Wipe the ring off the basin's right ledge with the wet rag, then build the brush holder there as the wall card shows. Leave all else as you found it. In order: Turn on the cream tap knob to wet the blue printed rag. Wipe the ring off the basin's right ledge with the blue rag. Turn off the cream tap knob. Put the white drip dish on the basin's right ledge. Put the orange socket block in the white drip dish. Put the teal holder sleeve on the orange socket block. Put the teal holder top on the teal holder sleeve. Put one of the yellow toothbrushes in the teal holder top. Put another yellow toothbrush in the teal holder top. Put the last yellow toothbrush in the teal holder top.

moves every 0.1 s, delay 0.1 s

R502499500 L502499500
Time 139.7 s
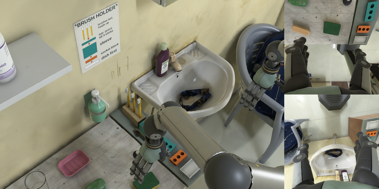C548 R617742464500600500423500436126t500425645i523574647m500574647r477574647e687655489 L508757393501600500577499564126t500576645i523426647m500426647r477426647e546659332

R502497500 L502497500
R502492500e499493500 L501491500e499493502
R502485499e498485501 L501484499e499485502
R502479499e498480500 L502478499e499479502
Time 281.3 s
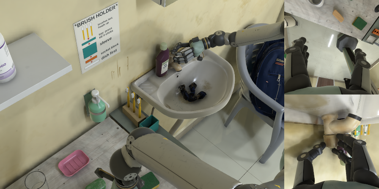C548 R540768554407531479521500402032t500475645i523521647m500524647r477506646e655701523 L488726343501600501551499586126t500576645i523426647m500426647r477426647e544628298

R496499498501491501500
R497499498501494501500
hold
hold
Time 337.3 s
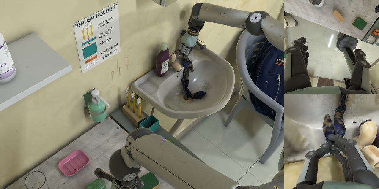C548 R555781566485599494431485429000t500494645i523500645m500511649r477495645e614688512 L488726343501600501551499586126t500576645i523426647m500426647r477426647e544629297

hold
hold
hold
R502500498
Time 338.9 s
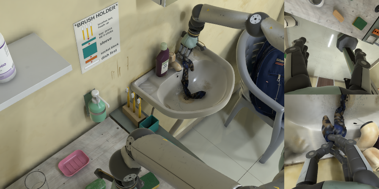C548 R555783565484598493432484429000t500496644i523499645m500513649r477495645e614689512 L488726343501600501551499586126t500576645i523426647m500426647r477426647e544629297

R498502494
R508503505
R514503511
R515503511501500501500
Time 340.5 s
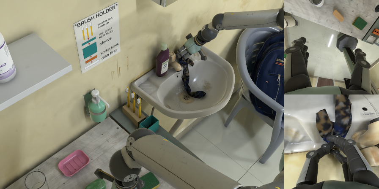C548 R551781568457586527434490426000t500497644i523495641m500513649r477495645e647689524 L488726343501600501551499586126t500576645i523426647m500426647r477426647e544629298

R498503495
R508503505
R514503511
R515504512
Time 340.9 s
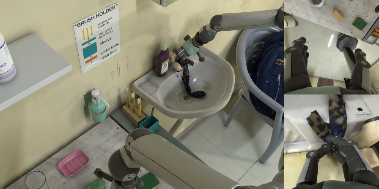C548 R549781566457586527434490425000t500497644i523495641m500513649r477495645e646689524 L488726343501600501551499586126t500576645i523426647m500426647r477426647e544629298

R507505505
R497505495
R491505489
R490504488
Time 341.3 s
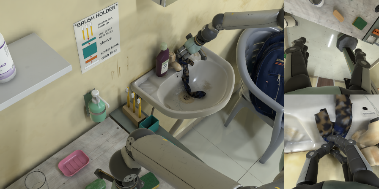C548 R551781568457586527434490426000t500497644i523496642m500513649r477495645e647689524 L488726343501600501551499586126t500576645i523426647m500426647r477426647e544629298

R499503496
R508503505
R514504511
R515504512
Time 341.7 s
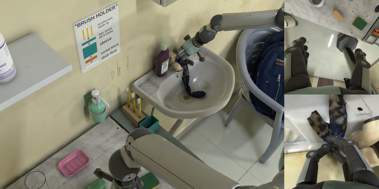C548 R549781566457586527434490425000t500497644i523496642m500513649r477495645e647689524 L488726343501600501551499586126t500576645i523426647m500426647r477426647e544629298

R507505504
R497505495
R491505489
R490504487
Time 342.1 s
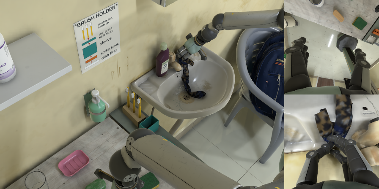C548 R551781568457586527434490426000t500497644i523496642m500513649r477495645e647689524 L488726343501600501551499586126t500576645i523426647m500426647r477426647e544629298

R499503495
R508503505
R514503512
R515504514
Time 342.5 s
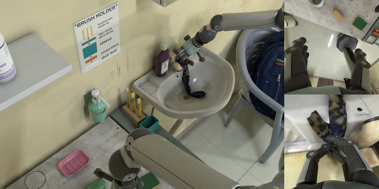C548 R549781566457586527434490425000t500497644i523496642m500513649r477495645e647690524 L488726343501600501551499586126t500576645i523426647m500426647r477426647e544629298

R512505510
hold
hold
hold
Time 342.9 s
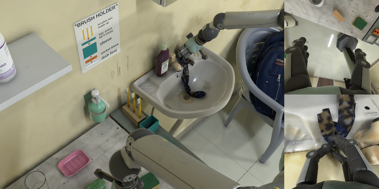C548 R552781569456586527434490425000t500497644i523500644m500513649r477495645e649690525 L488726343501600501551499586126t500576645i523426647m500426647r477426647e544629298

hold
hold
hold
R502499500500500500500
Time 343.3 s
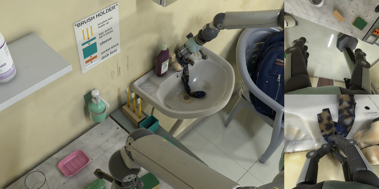C548 R552781569456586527434490425000t500497644i523500644m500513649r477495645e649690525 L488726343501600501551499586126t500576645i523426647m500426647r477426647e544629298

R506495497500500499500
R510492493499500497500
R516490481496501493500t500503498i500501501m500488496r500502500
R519491469493501489500t500501499i500502501m500489496r500503501
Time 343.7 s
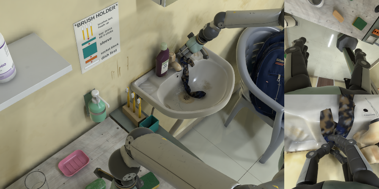C548 R554780568458587526434491426000t500497644i523500645m500513649r477495645e651688525 L488726344501600501551499586126t500576645i523426647m500426647r477426647e544629298

R520494462492501486500t500502499r500502501
R521497459491501484500m500489496
R520499460490502483500t500505498i500499500
R519499463490502484500m500489496r500499499e477493497
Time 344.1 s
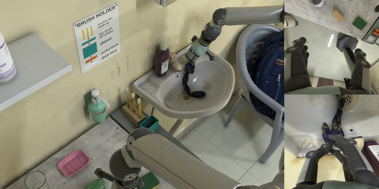C548 R563777553476596517431495427000t500495644i523501645m500512649r477498646e649685525 L488726343501600501551499586126t500576645i523426647m500426647r477426647e544629297

R515499472493501488500t500506498m500488496r500498499e481492497
R510499482495501492500t500507497i500499499e485497498
R506499490t500506498r500499500
R504500495498500498500t500503498i500501500m500490496r500501500
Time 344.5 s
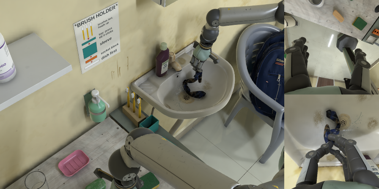C548 R569777541494600507429500429000t500495644i523500645m500512649r477496645e643682524 L488726343501600501551499586126t500576645i523426647m500426647r477426647e544628297

Rt500502499i500502501r500502501
hold
Rt500503499
R501499499
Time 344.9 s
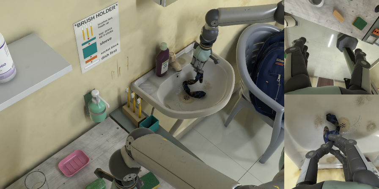C548 R570777540495600505429500429000t500495644i523501645m500511649r477497645e642682524 L488726343501600501551499586126t500576645i523426647m500426647r477426647e544628297

hold
hold
R501499500
R500499500
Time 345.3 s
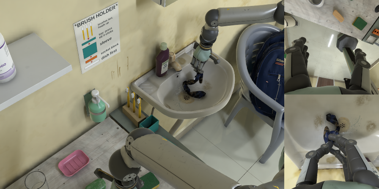C548 R570777540496600505429500429000t500495644i523501645m500511649r477498646e642682524 L488726343501600501551499586126t500576645i523426647m500426647r477426647e544628297

R500499500
hold
hold
hold
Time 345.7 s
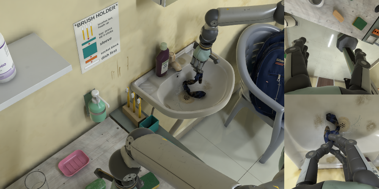C548 R570777540496600505429500429000t500495644i523501645m500511649r477498646e642682524 L488726343501600501551499586126t500576645i523426647m500426647r477426647e544628297

hold
hold
hold
hold
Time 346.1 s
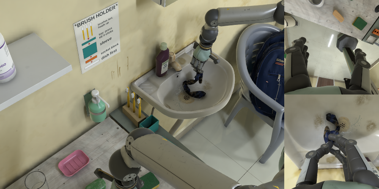C548 R570777540495600505429500429000t500495644i523501645m500511649r477498646e642682524 L488726343501600501551499586126t500576645i523426647m500426647r477426647e544628297

hold
hold
hold
hold
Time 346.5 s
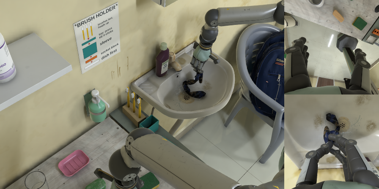C548 R570777540495600505429500429000t500495644i523501645m500511649r477498646e642682524 L488726343501600501551499586126t500576645i523426647m500426647r477426647e544628297

hold
hold
hold
hold
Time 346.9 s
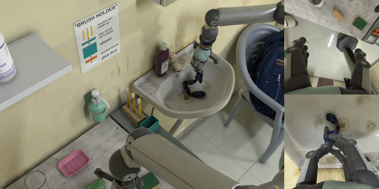C548 R570777540495600505429500429000t500495644i523501645m500511649r477498646e642682524 L488726343501600501551499586126t500576645i523426647m500426647r477426647e544628297

hold
hold
hold
hold
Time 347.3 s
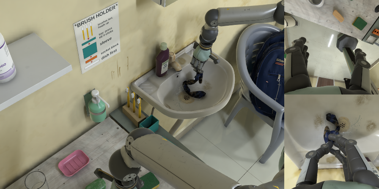C548 R570777540495600505429500429000t500495644i523501645m500511649r477498646e642682524 L488726343501600501551499586126t500576645i523426647m500426647r477426647e544628297

hold
hold
hold
hold
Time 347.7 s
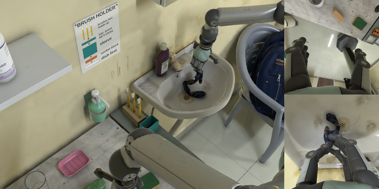C548 R570777540495600505429500429000t500495644i523501645m500511649r477498646e642682524 L488726343501600501551499586126t500576645i523426647m500426647r477426647e544628297

hold
hold
hold
hold
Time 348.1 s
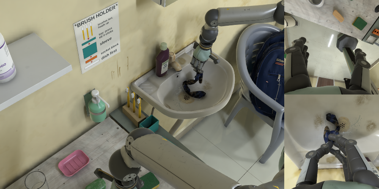C548 R570777540495600505429500429000t500495644i523501645m500511649r477498646e642682524 L488726343501600501551499586126t500576645i523426647m500426647r477426647e544628297

hold
hold
hold
hold
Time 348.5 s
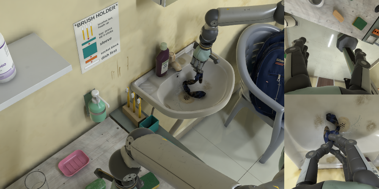C548 R570777540495600505429500429000t500495644i523501645m500511649r477498646e642682524 L488726343501600501551499586126t500576645i523426647m500426647r477426647e544628297

hold
hold
hold
hold
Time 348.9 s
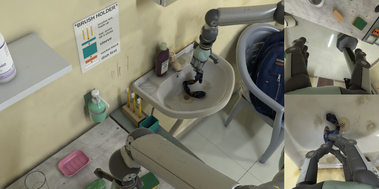C548 R570777540495600505429500429000t500495644i523501645m500511649r477498646e642682524 L488726343501600501551499586126t500576645i523426647m500426647r477426647e544628297

hold
hold
hold
hold
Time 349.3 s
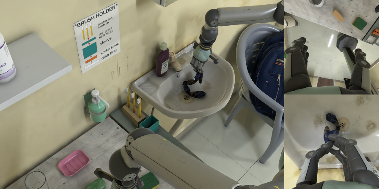C548 R570777540495600505429500429000t500495644i523501645m500511649r477498646e642682524 L488726343501600501551499586126t500576645i523426647m500426647r477426647e544628297

R500501497502500502500
R500505495505500504500
R499510491508500507500
R498513487510500510500
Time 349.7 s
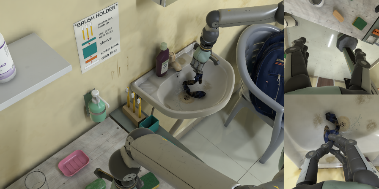C548 R570778539493599508429501429000t500495644i523501645m500511649r477498646e644683524 L488726343501600501551499586126t500576645i523426647m500426647r477426647e544628297

R497515485511499512500
R496516485512499513500
R494517488513500514500
R493517491512500514500
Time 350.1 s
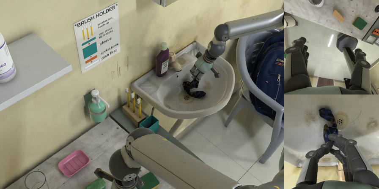C548 R567785534477594524430501429000t500495644i523501645m500511649r477498646e652687525 L488726343501600501551499586126t500576645i523426647m500426647r477426647e544628297

R493517494512500513500
R492517498512500513500t500504498m500490496e503513499
R491517501513499513500t500505498i500499500r500499500
R489518503513499513500t500506497m500489495r500499499
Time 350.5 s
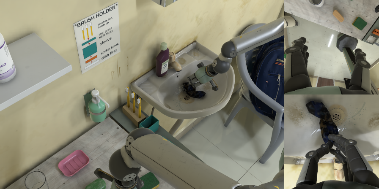C548 R563793531460582540429500429000t500495644i523501645m500511649r477498646e656694525 L488726343501600501551499586126t500576645i523426647m500426647r477426647e544628298

R489517505512500513500t500507497r500498499
R490516506512500512500i500498499m500488495
R490513508510500510500t500507497i500499499
R488508509507499507500
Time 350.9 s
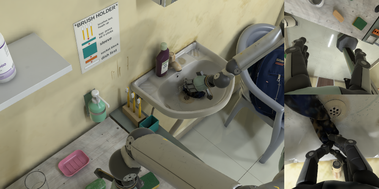C548 R558800534446565554429500429000t500496644i523500645m500512649r477496645e653701523 L488726343501600501551499586126t500576645i523426647m500426647r477426647e544629298

R490504508504499504500t500506498m500488496e492511496
R493501506t500505498i500501501m500489496r500501501e498510497
R496500504t500502499i500502501m500490496r500502501
hold
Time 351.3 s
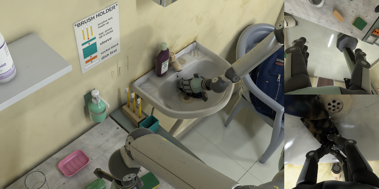C548 R554803537442558558429501429000t500496644i523499645m500512649r477496645e650706522 L488726343501600501551499586126t500576645i523426647m500426647r477426647e544628298

hold
hold
hold
hold
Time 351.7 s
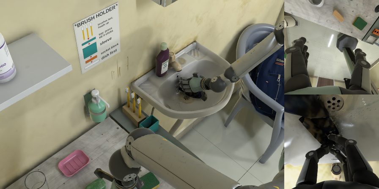C548 R553802538442557558430500429000t500495644i523501645m500512649r477498646e650706522 L488726343501600501551499586126t500576645i523426647m500426647r477426647e544628298

R501499500
hold
hold
hold
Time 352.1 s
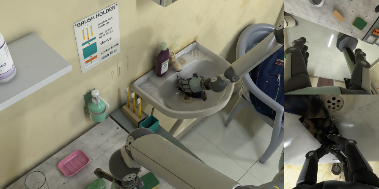C548 R553802538442558558430500429000t500495644i523501645m500512649r477498646e650706522 L488726343501600501551499586126t500576645i523426647m500426647r477426647e544628298

hold
hold
hold
hold
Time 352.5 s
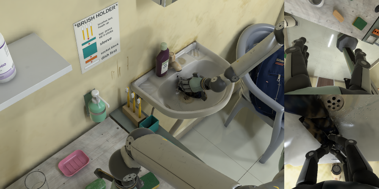C548 R553802538442558558430500429000t500495644i523501645m500512649r477498646e650706522 L488726343501600501551499586126t500576645i523426647m500426647r477426647e544628298

hold
hold
hold
hold
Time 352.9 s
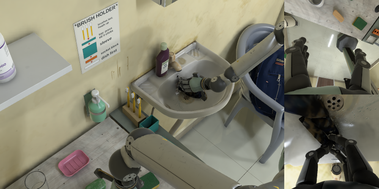C548 R553802538442558558430500429000t500495644i523501645m500512649r477498646e650706522 L488726343501600501551499586126t500576645i523426647m500426647r477426647e544628298

hold
hold
hold
hold
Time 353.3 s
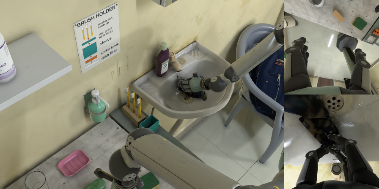C548 R553802538442558558430500429000t500495644i523501645m500512649r477498646e650706522 L488726343501600501551499586126t500576645i523426647m500426647r477426647e544628298

hold
hold
hold
hold
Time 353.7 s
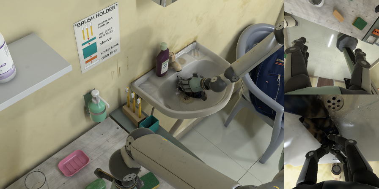C548 R553802538442558558430500429000t500495644i523501645m500512649r477498646e650706522 L488726343501600501551499586126t500576645i523426647m500426647r477426647e544628298

hold
hold
hold
hold
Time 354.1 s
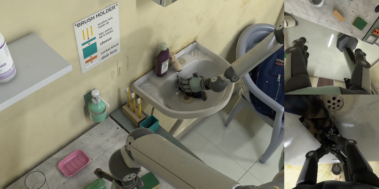C548 R553802538442558558430500429000t500495644i523501645m500512649r477498646e650706522 L488726343501600501551499586126t500576645i523426647m500426647r477426647e544628298

hold
hold
hold
R498498497501500501500
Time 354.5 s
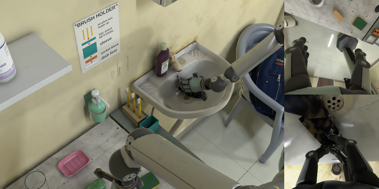C548 R553802538442558558430500429000t500495644i523501645m500512649r477498646e650706522 L488726343501600501551499586126t500576645i523426647m500426647r477426647e544628298

R495498494501500502500
R494498493502500502500
R494498494502500502500
R496498496
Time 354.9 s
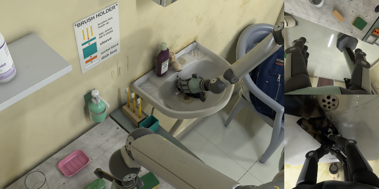C548 R551802536441555559430500429000t500495644i523501645m500512649r477498646e648707521 L488726343501600501551499586126t500576645i523426647m500426647r477426647e544628298

hold
hold
hold
hold
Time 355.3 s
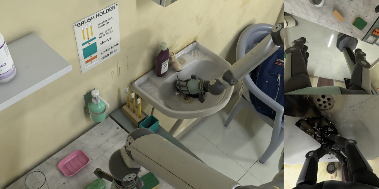C548 R550802535440554559430500429000t500495644i523501645m500512649r477498646e647708521 L488726343501600501551499586126t500576645i523426647m500426647r477426647e544628298

hold
hold
hold
hold
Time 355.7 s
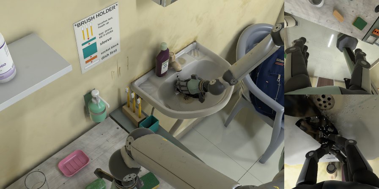C548 R550802535440554559430500429000t500495644i523501645m500512649r477498646e647708521 L488726343501600501551499586126t500576645i523426647m500426647r477426647e544628298

hold
hold
hold
hold
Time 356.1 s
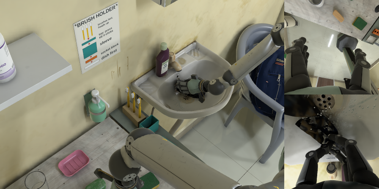C548 R550802535440554559430500429000t500495644i523501645m500512649r477498646e647708521 L488726343501600501551499586126t500576645i523426647m500426647r477426647e544628298

hold
Rt500501499i500502500m500492496r500502500
Rt500492501i500511502m500501498r500512502
Rt500480501i500523502m500512498r500521501
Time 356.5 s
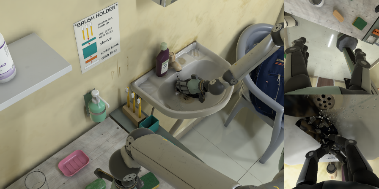C548 R550802535440554559430500429000t500495644i523501645m500511649r477498646e647708521 L488726343501600501551499586126t500576645i523426647m500426647r477426647e544628298

Rt500477501i500526501m500514498r500524501
Rt500480500m500516499r500518500
Rm500511500r500515500
hold
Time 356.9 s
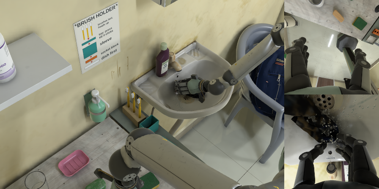C548 R550802535440554559430500429029t500476645i523525647m500523647r477520647e647708521 L488726343501600501551499586126t500576645i523426647m500426647r477426647e544628298

Ri500502500m500503500
hold
Rt500499500
hold
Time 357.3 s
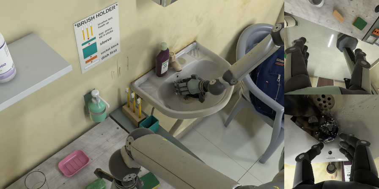C548 R550802535440554559430500429042t500470645i523529647m500529647r477529647e647708521 L488726343501600501551499586126t500576645i523426647m500426647r477426647e544628298

hold
R501499499
hold
R502498499
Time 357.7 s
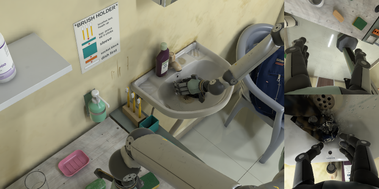C548 R550802535440554559430500429042t500469645i523529647m500529647r477529647e647708521 L488726343501600501551499586126t500576645i523426647m500426647r477426647e544628298

R502498498
R503498498
R503497497
R506494495
